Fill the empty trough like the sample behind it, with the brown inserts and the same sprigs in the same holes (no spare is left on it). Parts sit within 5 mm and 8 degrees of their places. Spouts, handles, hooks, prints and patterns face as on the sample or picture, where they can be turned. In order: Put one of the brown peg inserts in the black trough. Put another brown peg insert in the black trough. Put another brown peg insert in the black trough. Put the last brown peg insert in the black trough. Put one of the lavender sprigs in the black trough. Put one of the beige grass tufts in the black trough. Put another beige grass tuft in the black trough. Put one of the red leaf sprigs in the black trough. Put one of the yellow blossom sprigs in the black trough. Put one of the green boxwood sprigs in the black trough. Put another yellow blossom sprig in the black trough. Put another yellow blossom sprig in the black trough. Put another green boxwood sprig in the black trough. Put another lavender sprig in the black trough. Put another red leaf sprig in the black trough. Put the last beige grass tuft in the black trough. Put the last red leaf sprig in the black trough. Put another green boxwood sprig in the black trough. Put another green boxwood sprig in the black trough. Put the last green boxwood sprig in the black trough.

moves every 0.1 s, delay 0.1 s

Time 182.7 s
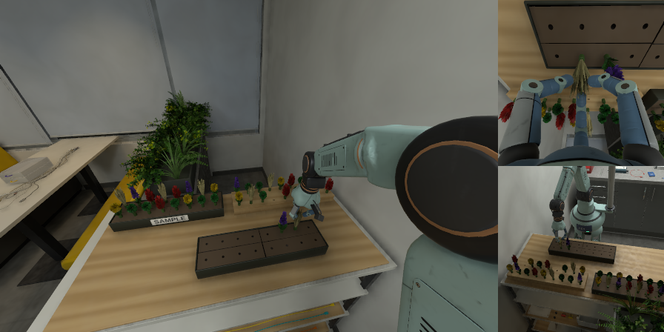C533 R548624359498598518406492532026t500478645i517511644m482511645e549519273

Rt500497500i503501500m497501500
Rm498501500
hold
hold
hold
R500490500
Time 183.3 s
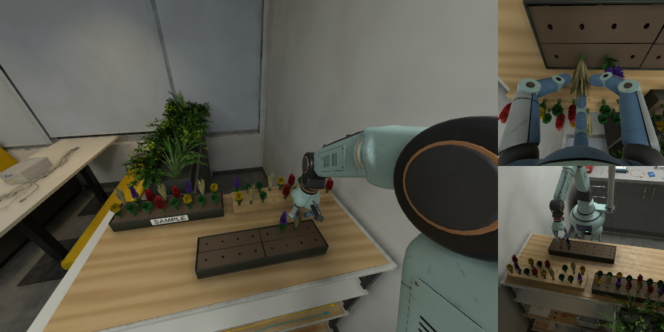C533 R548624359498598518406492532032t500475645i520512644m480512645e549519273

R499480501t500498500i502501500m498501500
R493472506i503502501m496502500
R485471513
R474481523
R464493532t500499501i502501501m498501501
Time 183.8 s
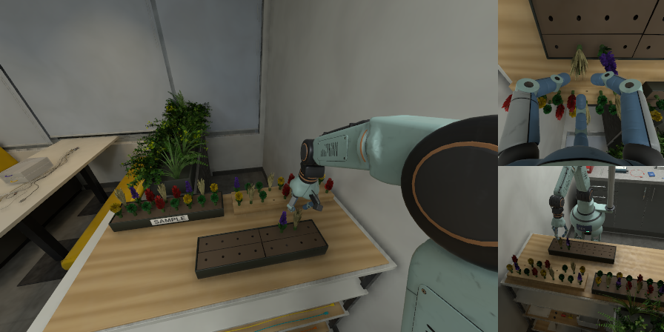C533 R544613362498598518406492532038t500473645i523513645m477514645e548518271

R460500536t500498501i502501501
R461500536500500501500t500498501i503501501m498501501
R461500535500499501500t500498501i502501501
R461500535
R460500535
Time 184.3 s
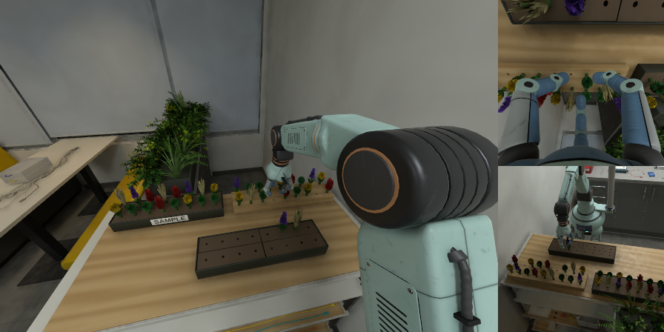C533 R524611381498598517406492532043t500471646i525515646m474515646e542527287

R461500534500500501500
R465501531
R471503526
R482507516
R493510507
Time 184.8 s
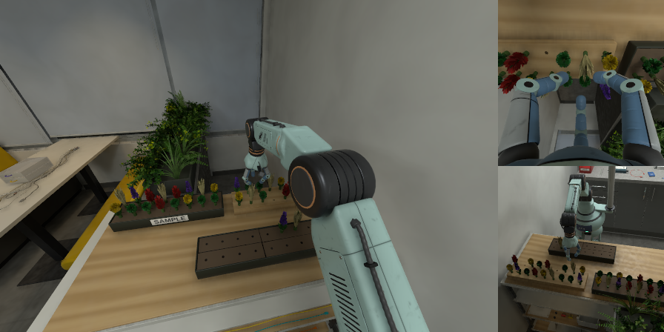C533 R504612398497599516405492532044t500470647i526515647m474515647e532544304

R499506502
hold
R500500500
hold
hold
R499507500
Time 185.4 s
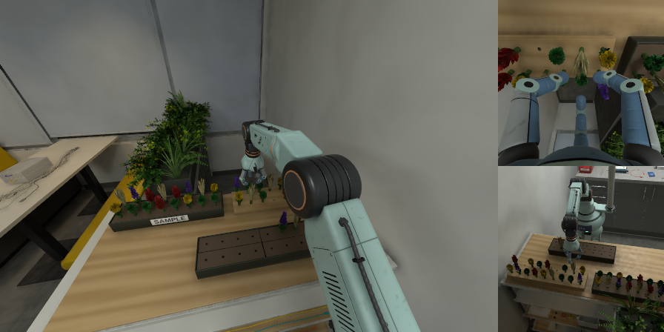C533 R502615400497598517405492532044t500470647i526515647m474515647e531546306

R499514500
R499520500
R499522499t500504500i497498500m503498500
R499518500t500503499i496497499m504498499
R500512500t500503500i497498500m503498500
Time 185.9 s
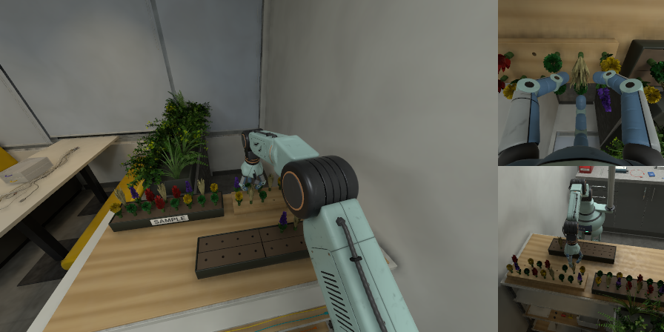C533 R501624399497598517405492532041t500472647i525514647m475514647e530547307

Rt500503499i496498499m503498499
R500502500t500499500i500501500m499500500
R500500500t500503500i496498499m504498499
Rt500503501i497498501m503499501
hold
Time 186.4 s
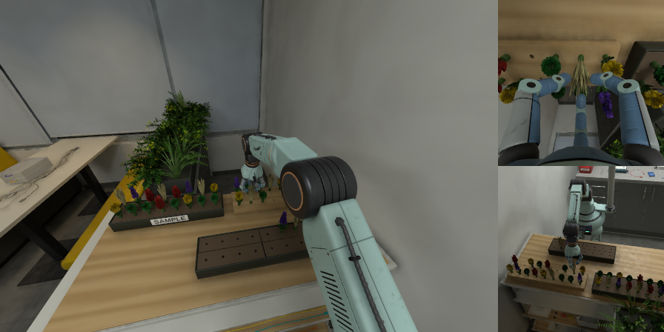C533 R501626399497598517405492532033t500475646i521512646m479512646e530548307

Rt500504501i497498501m503498501
Rt500501500i498499500m504497500
Rt500502499i497498499m503498499
Rt500505497i493496496m507496496
Rt500507497i492495496m507496496
hold
Ri493496497m507496497
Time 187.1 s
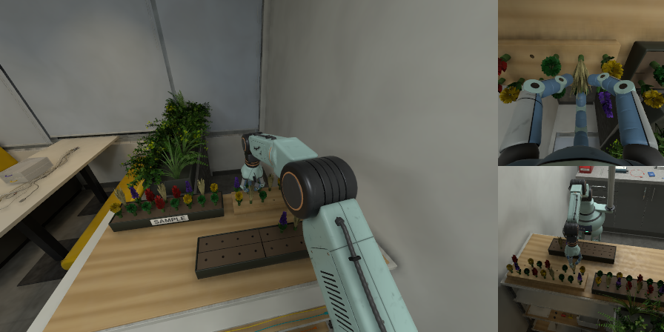C533 R501626399497598517405492532027t500477646i518510646m481511646e530548307

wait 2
R500492500i492496497
R500483500t500507498
R500476500m508495497
R499473499
R496469495
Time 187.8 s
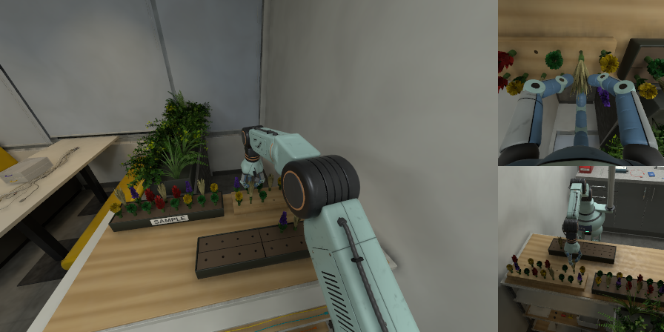C533 R501618399497598517405492532027t500478647i518510646m481511647e530547307

R490470488
R480480475
R471491464
R466496459
R466497458
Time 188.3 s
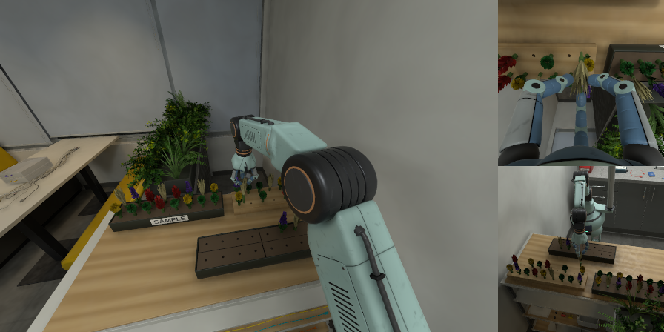C533 R491607387497598518405491532027t500478647i518510647m481511647e529539298

R467498458
R466498459499501500500
R467497459
R466497459
R467497459
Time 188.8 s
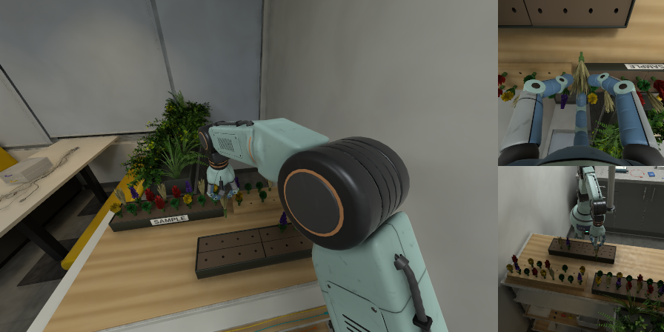C533 R473606364497598517406492532027t500478647i518510647m481511647e525530284

R467498460
R471502465i493494496m508495496
R477506472
R487510484
R496511494
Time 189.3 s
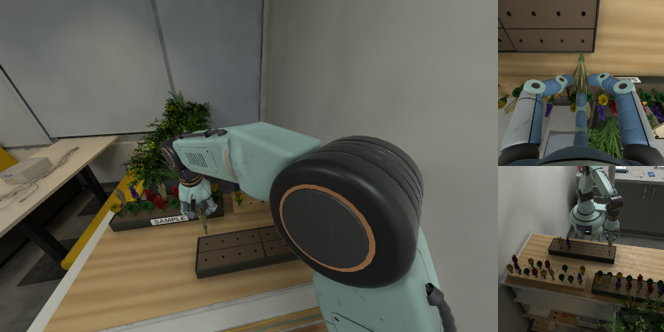C533 R458607345497598517406492532026t500478647i518510646m482511646e521526276

R500508499
hold
hold
hold
Rt500507497i492496497m506495497
hold
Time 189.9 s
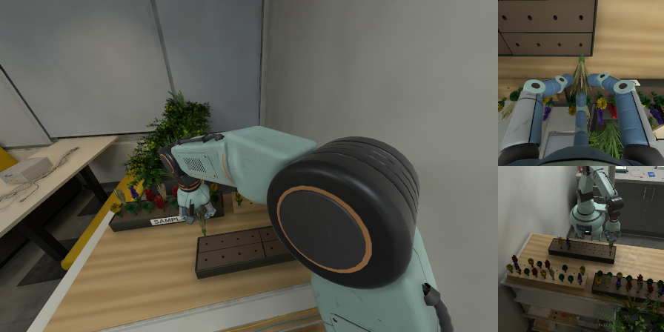C533 R458610345497599517406492532026t500478647i518509646m482511646e521526276

hold
R501501494499500499500
R503503489498500499500
R503505491
R502507496499500499500
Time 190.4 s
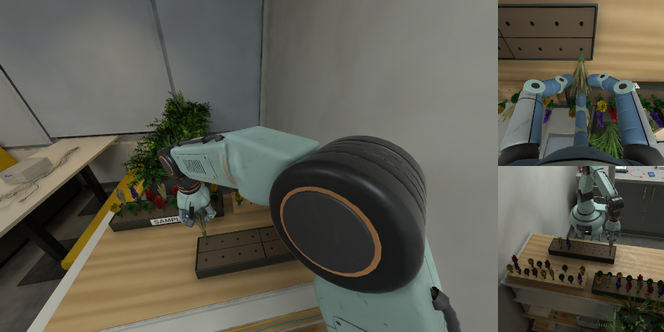C533 R459611342498599515406493532027t500478647i518510646m481511646e521526275

R500509500
R500510502
R500509502
R500507500
R500505499
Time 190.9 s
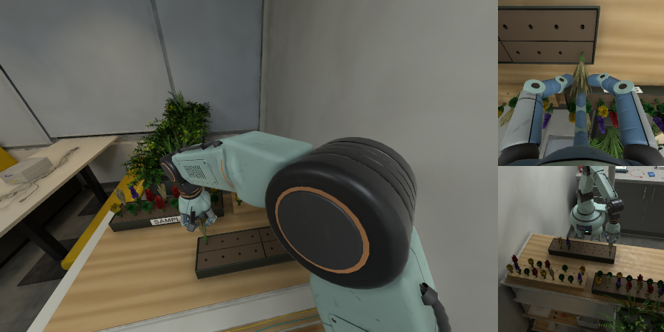C533 R459615342499599515406494533027t500478647i518510646m481511646e520527276

hold
hold
hold
R500503501t500511495i489492494m512493494
R500505501t500513494i486490492m515491492
R500508500t500513494i485490492
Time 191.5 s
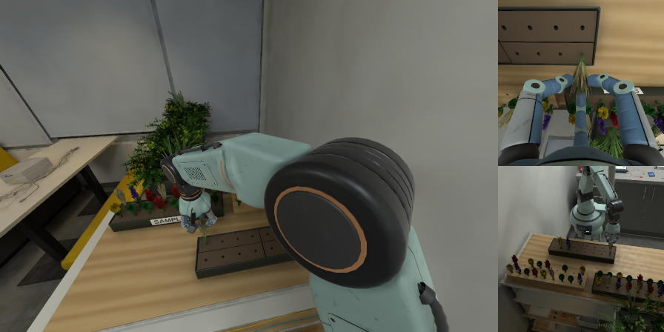C533 R459616342499599515406494533026t500478646i517510646m482511646e520527276

R500510500
R500512500m515491493
R500514500
R500515500
R500513500
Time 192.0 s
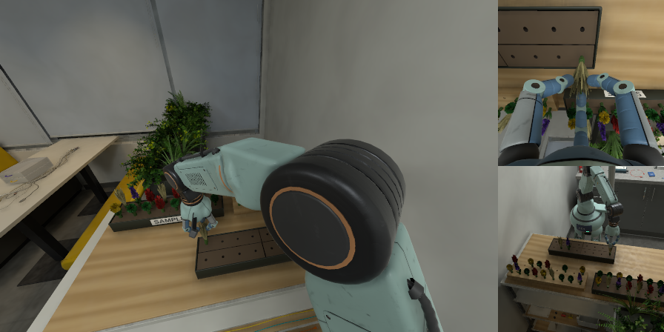C533 R459621342499599515406494533025t500479646i517510646m482511646e519528277

hold
R500504500t500510496i489493495m511493495
Rt500503499i496498499m504497499
Rt500499500i501501500m499500500
Rt500497500i503502500m497501500
Rt500495500i505502500m496502499
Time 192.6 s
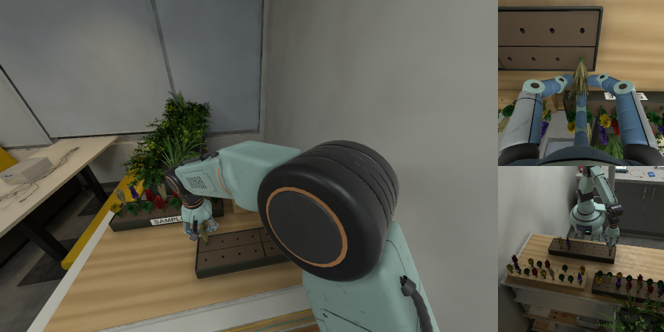C533 R459624341499599515406494533027t500477646i517510646m480512647e519528278

Rt500494500i507504500m495502499
Rt500496500m496502500
Ri504502501m498501501
hold
hold
R500490500
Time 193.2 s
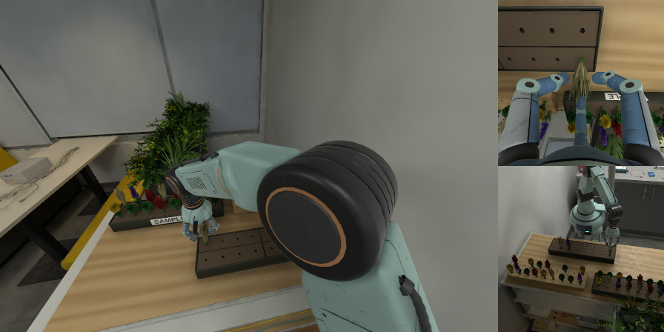C533 R459624341499599515406494533041t500472646i525514646m475514646e519528278

R501480501t500497500i502502500m497502500
R508473506
R518472514i502501500
R530483523
R538497529
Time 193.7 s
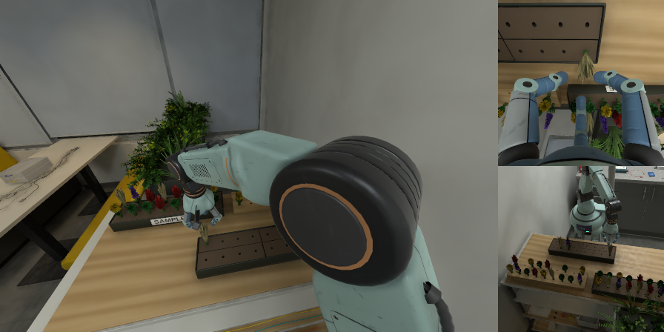C533 R463614344499599515406494532046t500469646i527516647m473516647e522526277

R543504532500500500500
R543504533501500500500
R543503533
R543503532501500500500
R543504532
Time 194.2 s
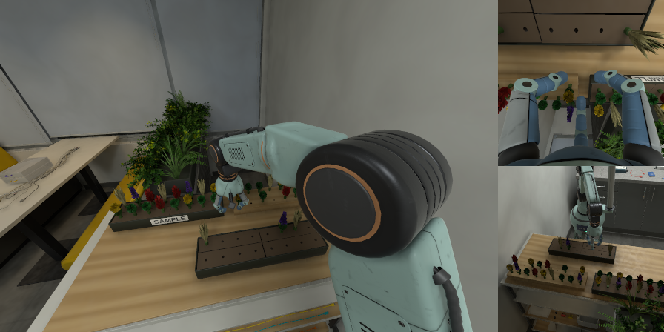C533 R485614362498599515406493532047t500469646i527515647m472516647e530526281

R543504532
R542503532501500500500
R542503532
R543503532
R543504532501500500500
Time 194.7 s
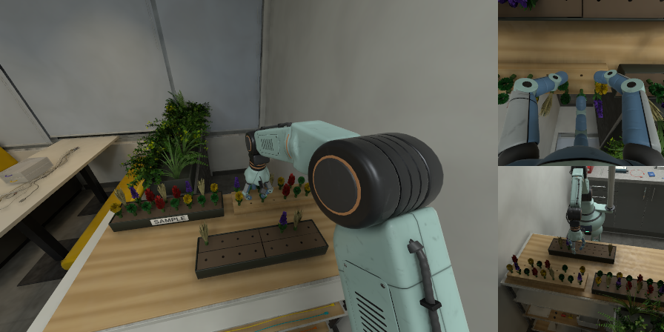C533 R508616380497599516406492532047t500469646i527515647m472516647e536530290

R543503533
R543503533501499500500
R542504533
R541504531
R538505528
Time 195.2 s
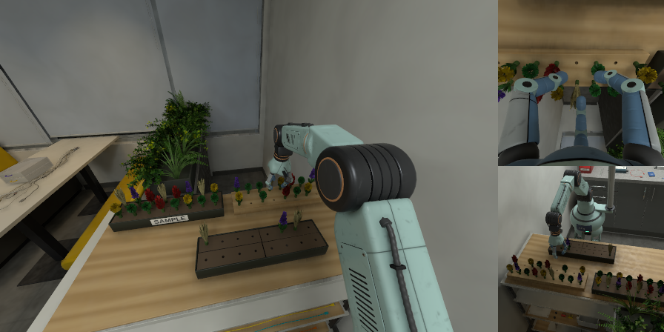C533 R532618398497599516405492531047t500469646i527515647m472516647e544539303

R531506524501500500500
R519509515
R508511506
R502508501
hold
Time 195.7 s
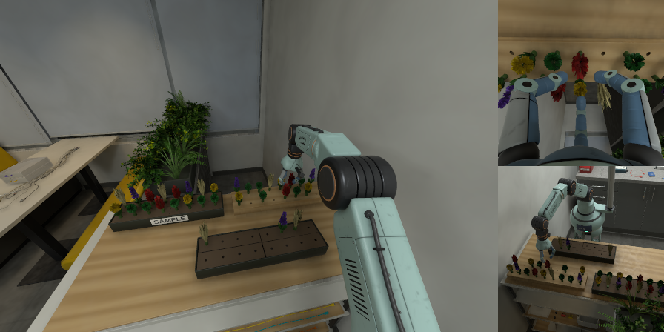C533 R546622408497599517405492531047t500469646i527515647m472516647e549549311

hold
hold
hold
R500509500
R501518500
R501524500
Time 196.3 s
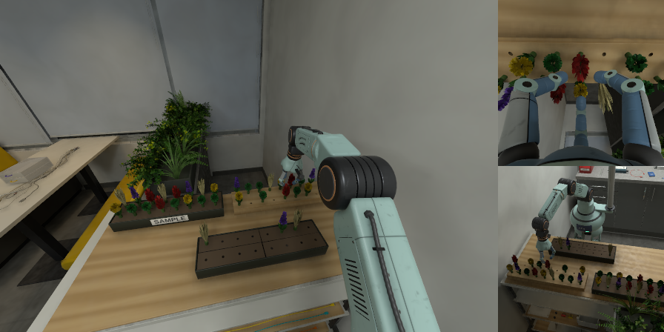C533 R546624408497598517405492531047t500469646i527515647m472516647e549549312

R500526500t500504501i496498500m504497500
R500522500
R500516500t500501500i498499500m502499500
R500508500t500505498i493496498m507496498
Rt500501500i499500500m501500500
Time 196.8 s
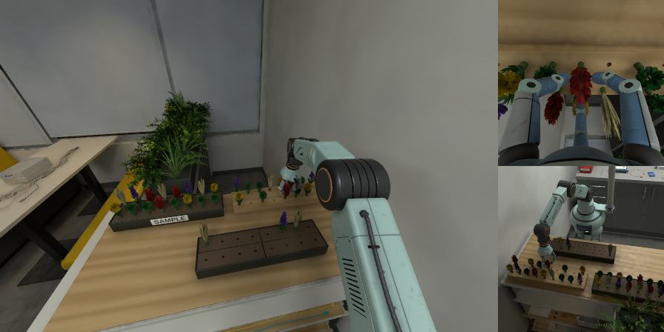C533 R546636408497599517405492531040t500472647i524514647m476514647e549552313

hold
Ri499500500m501500500
Rt500504498i494496498m506496498
Rt500507498i491494497m509494497
Rm508495497
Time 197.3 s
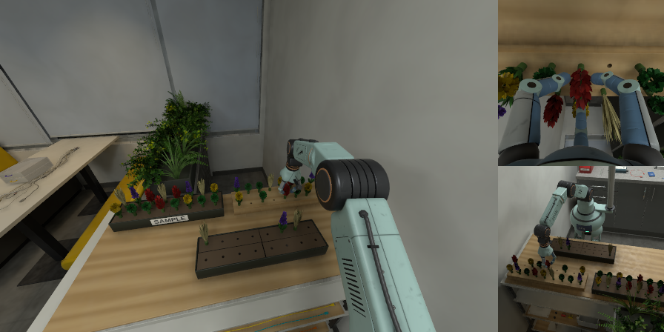C533 R546636408497598517405492531035t500473647i522513646m478513646e549552313

Rt500506498
Rm507497497
Ri493496497
R500498500
R500491500
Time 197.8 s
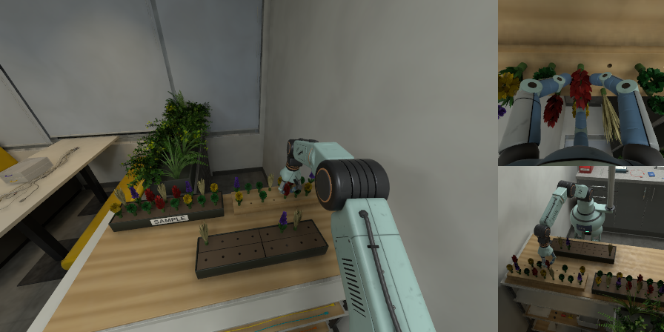C533 R546636408497599517405492531032t500475646i520512646m480512646e549552313

R500483500
R500477500
R500473499
R496470493
R491469485
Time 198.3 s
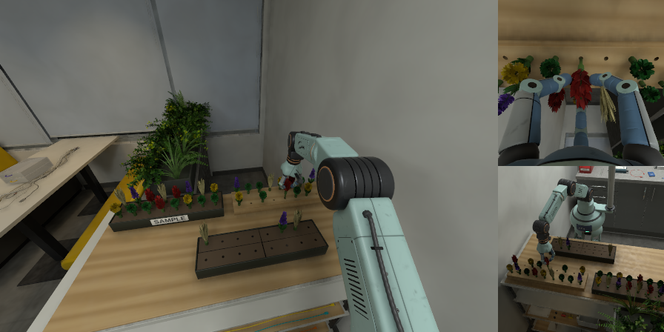C533 R546627408497598517405492531031t500475646i520512646m480512645e549549312

R484479470
R478492458500501500500
R474497453
R474497453
R474497452
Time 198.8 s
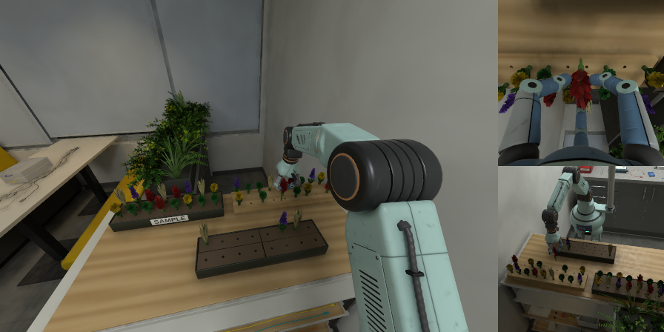C533 R537617391497598518406491532031t500475646i520512646m480512645e546533296

R474497453
R474497453499501500500
R475498454
R478501459
R482505467
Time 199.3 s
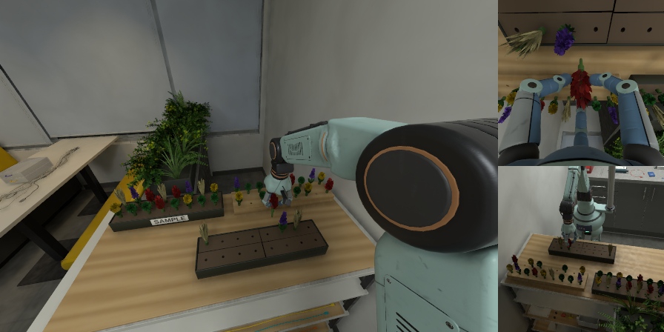C533 R523616365497598518406492533031t500475646i520512646m480512645e543521276

R489510481498500500500
R496512493
R499508499
R500503500
hold
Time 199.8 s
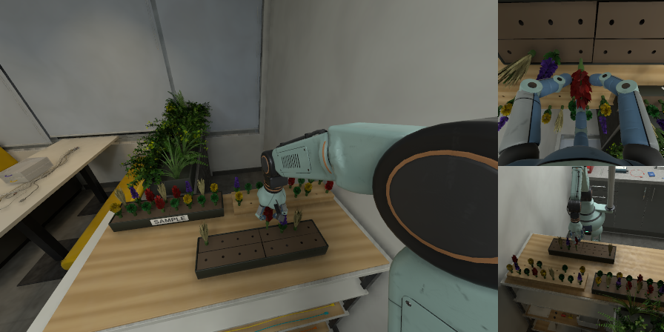C533 R517620355498599516406492533031t500475646i520512646m480512645e543519271

hold
hold
R502501495
R503502489
R502504491
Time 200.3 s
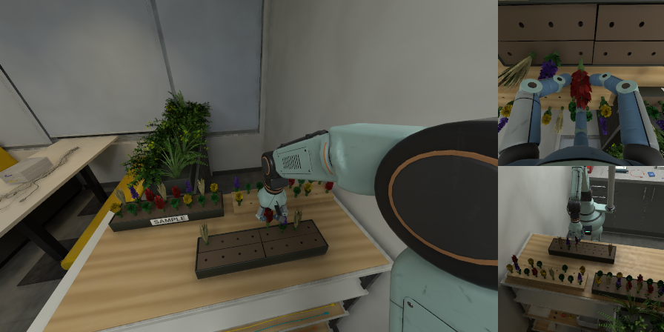C533 R518621354497599516406492533031t500475646i520512646m480512645e543519270

R501507497i494495497m505496498
R500508502
R499509503
R500509501t500503499i497497498m503498499
R500508500i497497499
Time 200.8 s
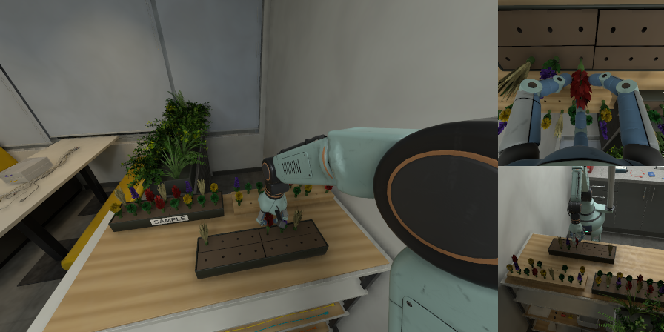C533 R518625353497599516406492533031t500475646i520511645m480511645e543519271

hold
Rt500504499i496497499m504498499
R500502500i495496498m505497499
Rt500505498i494496497m506497498
hold
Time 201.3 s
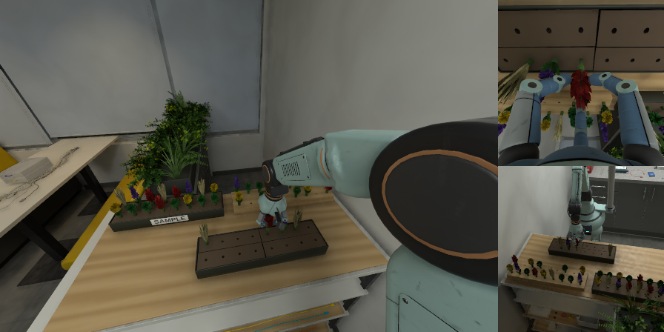C533 R518626353497599516406492533031t500475646i520511646m480511646e542519272

hold
R500505500t500508497i490494496m510494496
R500509500t500511496i487492494m513492494
R500514500t500511496i487491494
R500517500
R500517500m513493494
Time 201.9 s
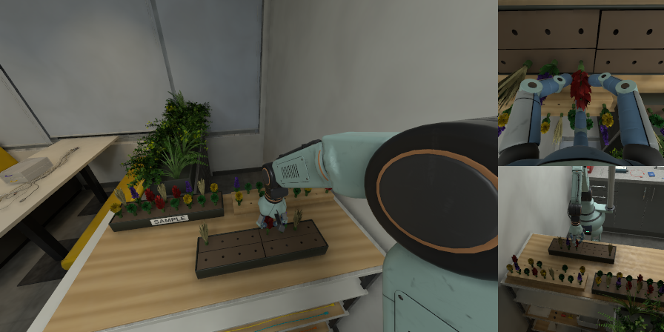C533 R518629353497599516406492533029t500476645i518510645m481510645e542520273

R500514500t500511496
hold
R500504500t500508497i491494496m510495496
Rt500502499i497498499m503498499
Rt500499500i501500500m499500500
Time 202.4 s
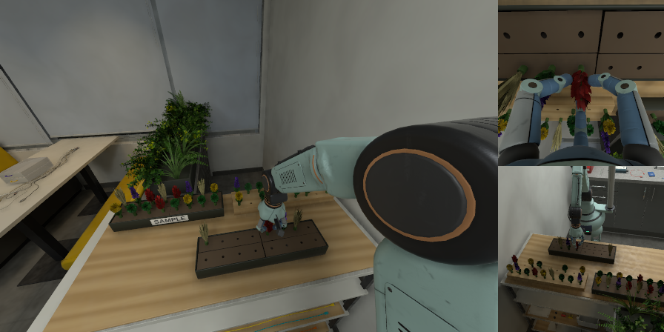C533 R518634353497599517406492533028t500476645i518511645m481510645e541521276

Rt500496500i503501500m497501500
Rm498501500
Ri501501500
Rt500501500
Rt500501500
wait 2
R500491500i500501500
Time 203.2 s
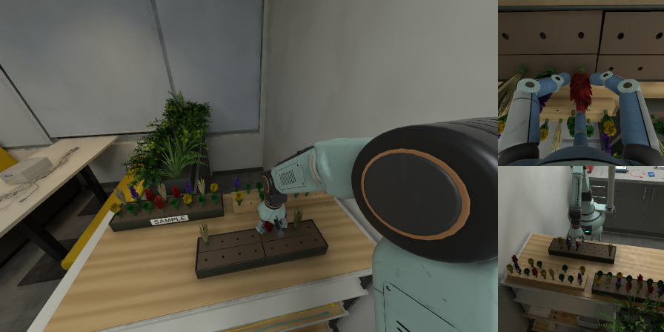C533 R518635353497599516406492533035t500473645i521512645m478512645e541521276

R499481500t500496500i505504500m496503500
R498469501t500495501i507504501m495504501
R496463506501501500500i506503501m495504501
R486474520502505500500t500497501
R476491534503508500500
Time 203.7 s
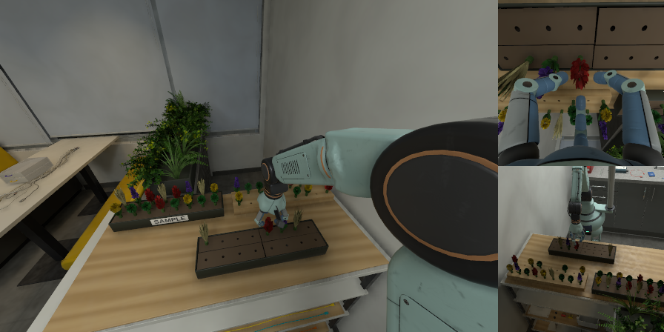C533 R517623354497598517406492533046t500469646i527516646m473515646e542519271

R471500541504509500500
R471502542504509500500
R471502541505509500500
R470502541505509500500
R470502541505509500500
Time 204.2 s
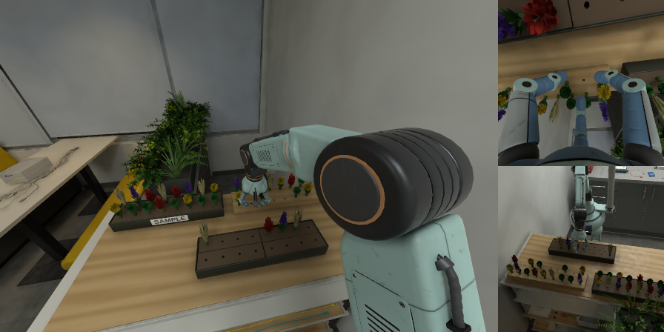C533 R503620375501597523413489548048t500467647i528516646m472516646e534527285

R472502540505508500500
R475504534504507501500
R480506527504506501500
R488509517503504500500
R495510507
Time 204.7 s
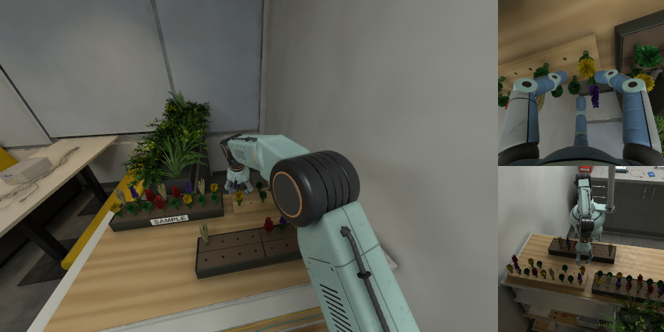C533 R489622394505595530421486559048t500467647i528516646m472516646e524542300

R499506502
hold
R500500500
hold
hold
R500507500
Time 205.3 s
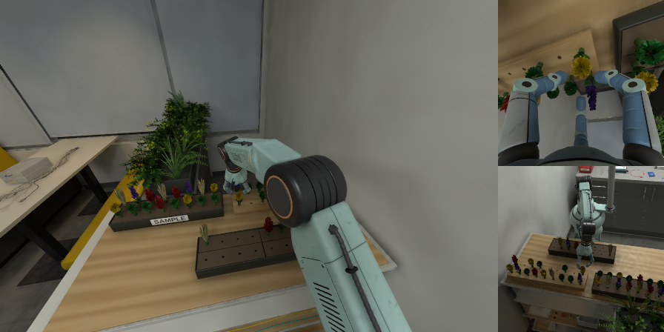C533 R487625396505595530421485560048t500467647i528516646m472516646e522545302

R500514500
R500519500
R500522500t500504500i497498500m503498500
R500519500t500504499i496498499m504498499
R500512500t500503500i497498500m503498500
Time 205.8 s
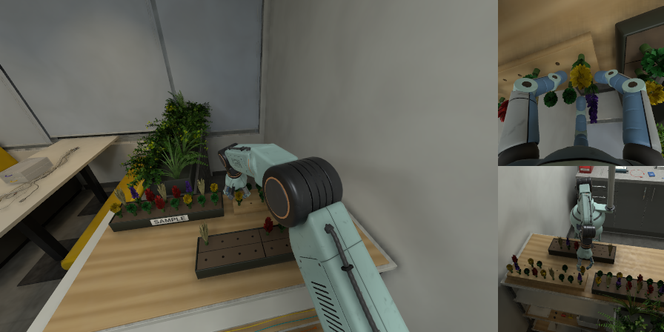C533 R487633396505595530421485560047t500468647i527516646m473516646e522547303

R500505500t500503499i497498499m503498499
Rt500499501i501501501m499501501
Rt500503499i497498499m503498499
Rt500504501i498499501m503499501
Ri497498500
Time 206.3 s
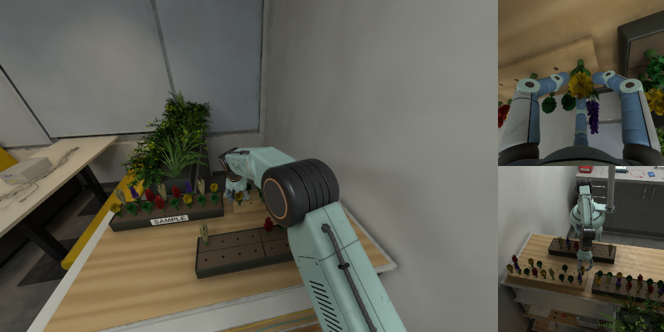C533 R487636396505595531421485560040t500471646i524514646m476514646e521548304

Rt500499500i501501500m499501500
Rt500502498i496498498m503497498
R500501500t500506497i492495497m508495496
hold
Rm507497498
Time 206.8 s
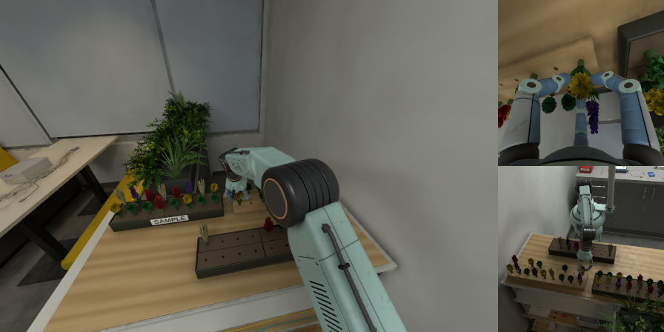C533 R487636396505595531421485560035t500474646i522513646m478512646e521548304

hold
Ri494497498
hold
R500499500
R500491500
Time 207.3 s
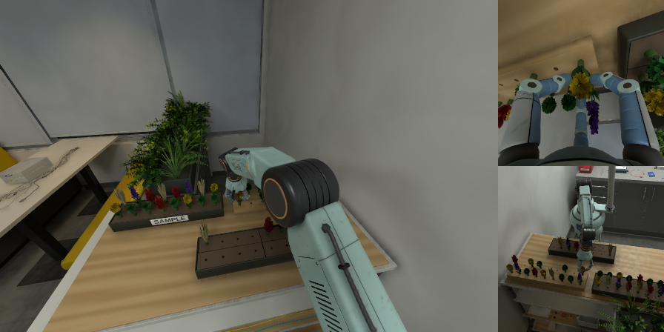C533 R487636396505595531421485560033t500475646i521512646m479513646e521548304

R500483500
R500476499
R499472499
R497468493
R494466484
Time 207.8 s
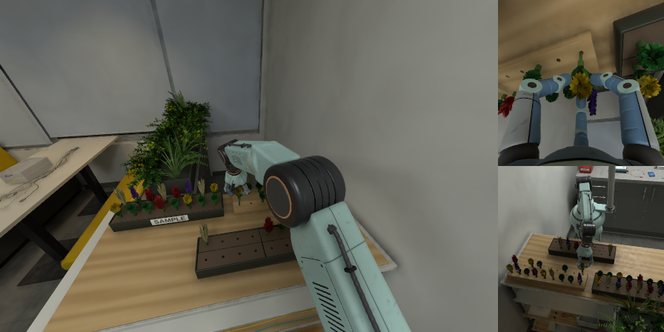C533 R487626396505595531421485560033t500475646i521512646m479513646e522545302

R489471470
R484479458
R482483452499501500500
R481483451
R482483452
